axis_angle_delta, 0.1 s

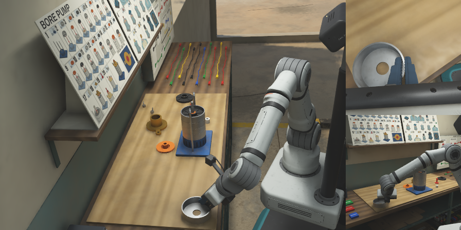R 239 524 34, 63 -9 -77, -14 -99 0, 5. Base. Camera -178 1280 871, 48 -71 -51, -86 -51 -9

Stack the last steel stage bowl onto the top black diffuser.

position: 0.0 0.0 0.0; gripper: 0.0
base: 0.0 0.0 0.0
